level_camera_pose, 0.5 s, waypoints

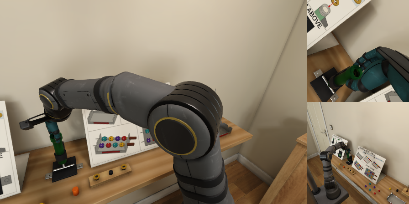R -297 351 402, 0 100 -2, -69 1 72, 28, tips 13 19 104, 18 60 105, 3 59 105. Base. Camera 516, 3 44 90, 100 -7 0
R426588351500600498431501572028t500500500i500500500m500500500 B500500500

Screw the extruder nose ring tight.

R425588351499600501542500591013t502512497i499491498m500494498
